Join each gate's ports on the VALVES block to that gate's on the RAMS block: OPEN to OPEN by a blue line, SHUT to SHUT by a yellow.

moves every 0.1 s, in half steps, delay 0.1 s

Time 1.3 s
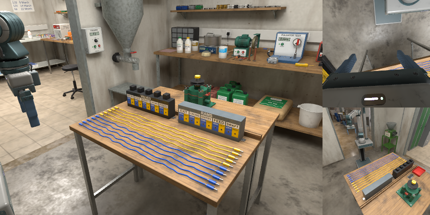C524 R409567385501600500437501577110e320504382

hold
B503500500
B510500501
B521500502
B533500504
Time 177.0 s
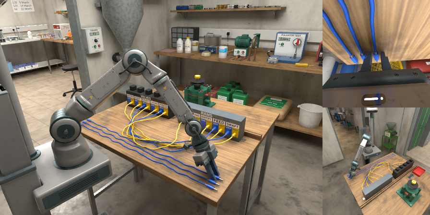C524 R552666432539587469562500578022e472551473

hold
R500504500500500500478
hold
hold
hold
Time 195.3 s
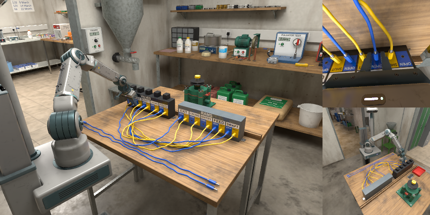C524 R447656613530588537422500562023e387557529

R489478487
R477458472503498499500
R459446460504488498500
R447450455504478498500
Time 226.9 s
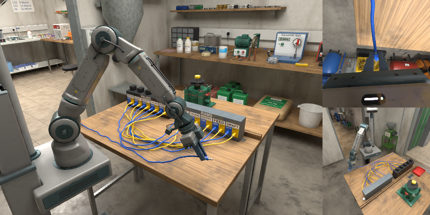C524 R538637431547586482535500594012e450527460

R500468556500462500500
R498470555500460500500
R499470557502460501500
R499474557502462501500
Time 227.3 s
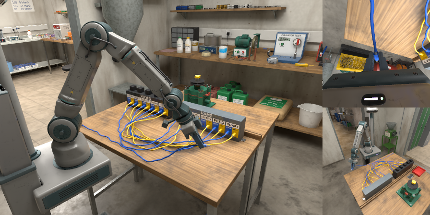C524 R538631442550587496508501600012e443522453

R499476560501462498500
R500484567501462498500
R501492570500462500500
R501502577500460500500
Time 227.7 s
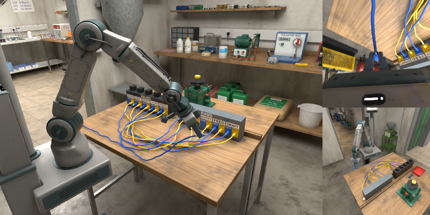C524 R538626455549586509481500598012e440520447

R501510584502460501500
R502520592502462501500
R505532598500462500500
R505542603500464500500
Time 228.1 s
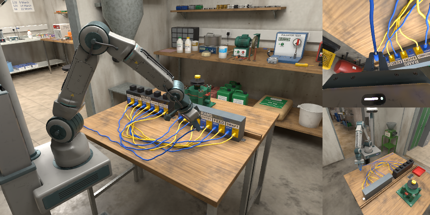C524 R538629473544587523455500589012e444522445

R505546603500466500500
R503550602500468500500
R504552600501470498500
R506552596503472499500
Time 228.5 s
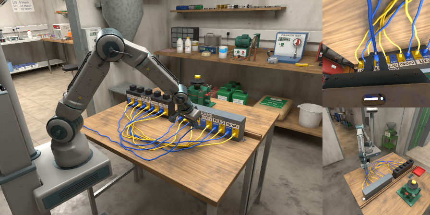C524 R539639494538587532434500576012e454529448

R508552593502474501500
R518552585500480500500
R525550575500486500500
R529544557
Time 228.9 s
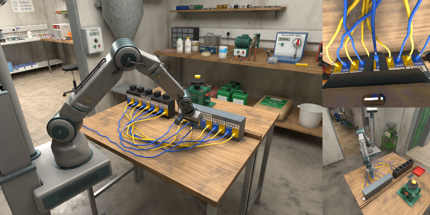C524 R542650512532587538423500564012e466539454

R528534540500498500500
R517518522
R507506509
hold
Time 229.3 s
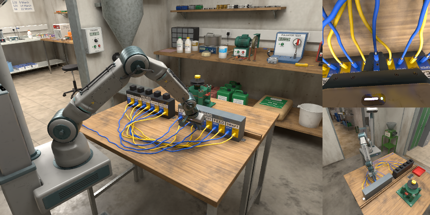C524 R546656520531587539422500562012e472547460

hold
R508498510497500501500
R517496519496502502500
R519498523496502502500
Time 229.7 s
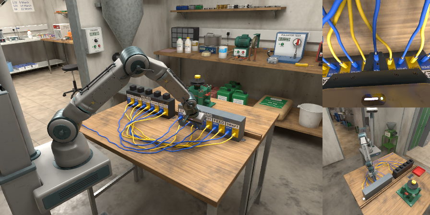C524 R548656521530587538422500562012e473547462

R515500518
R511500513
R511500513
R513500517
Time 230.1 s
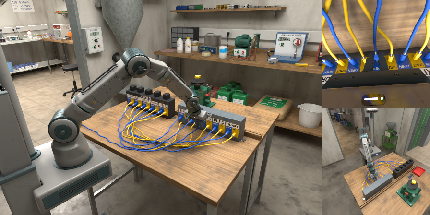C524 R551656525530588537422500563012e473550466

R517500519501500498500
R521500524
R524502526504500498500
R523500525501500498500
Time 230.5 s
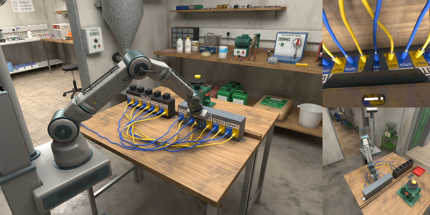C524 R553656527529588537422500562012e474552469

R516500516
R511498509
R503498502
R502498501
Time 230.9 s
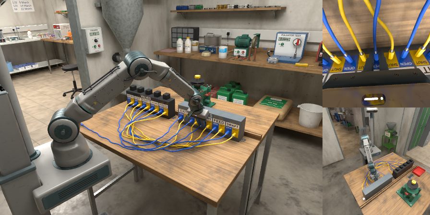C524 R553656528528589536422500562012e475553470

hold
R502498501
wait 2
R500498500
R499498497
hold
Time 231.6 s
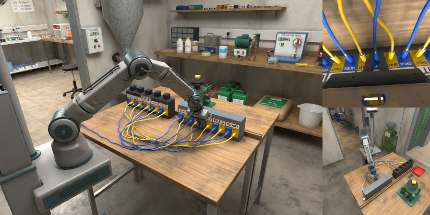C524 R553656528530588537422500562012e474552469

hold
R499498497500500500510
hold
hold
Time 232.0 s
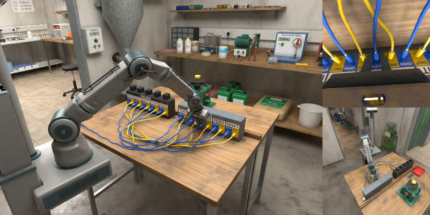C524 R553656528530588537422500562022e474552469

hold
R492490493
R482468480503500499500
R461450475504496498500
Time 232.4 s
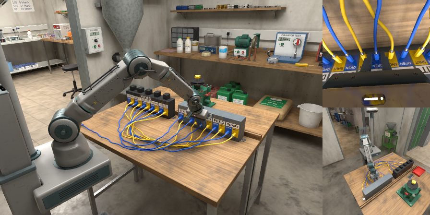C524 R552655527530588537422500562022e474551468

R439444478504492498500
R416454492501486498500
R403466508500482500500
R394476519500478500500
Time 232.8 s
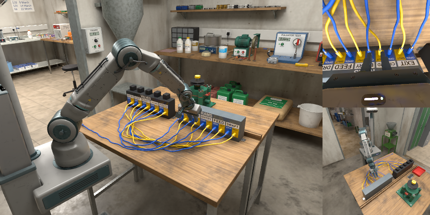C524 R538644523529587541418500557022e466540461

R391480524500478500500
R391482524500476500500
R390484526499474502500
R389488523501474503500
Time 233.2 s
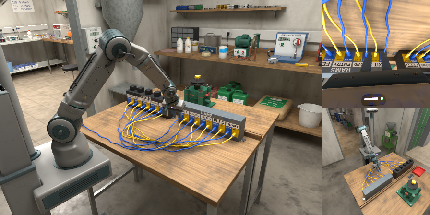C524 R516640528522586545410501543022e457531457

R389490523501472503500
R389492523500470500500
R390494526500468500500
R388496525500468500500
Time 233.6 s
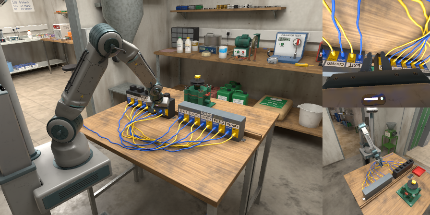C524 R493638533513587548403501524022e450526454

R389496523499468502500
R389498523499466502500
R388498525501464503500
R389500523502464501500
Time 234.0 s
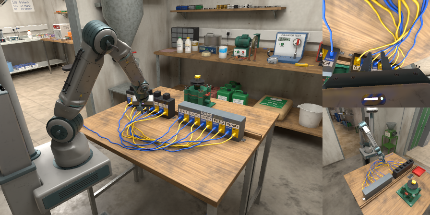C524 R470638538501587550400500501022e445523453

R389500523500464500500
R388500525500464500500
R390500526500466500500
R391502524499466502500
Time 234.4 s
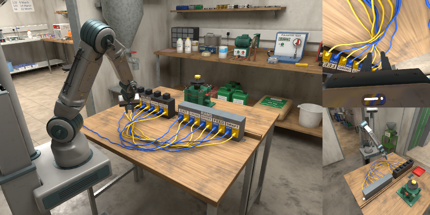C524 R447637543488587548403500475022e443522455

R391502524499466502500
R389506523502466501500
R392510522502468501500
R391512524500472500500
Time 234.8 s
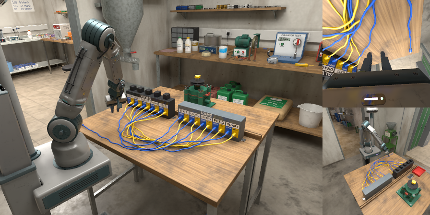C524 R424638548477587544412500453022e442522462

R393516525499474502500
R394520523500474500500
R396526522500476500500
R396528522500478500500
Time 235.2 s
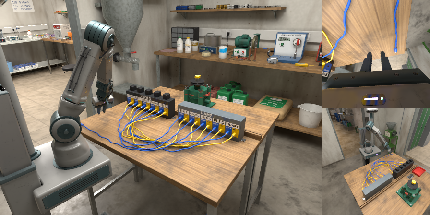C524 R402642553469587539422500437022e439524474

R396532522500480500500
R400536520502482501500
R402538521502484501500
R412536520500486500500
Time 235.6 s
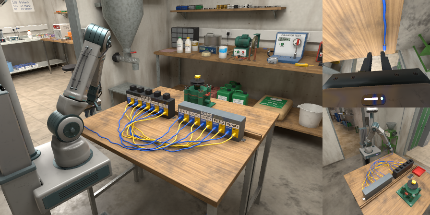C524 R380649558463587534432500427022e432528491

R428532516500490500500
R453522509500494500500
R479510504
hold
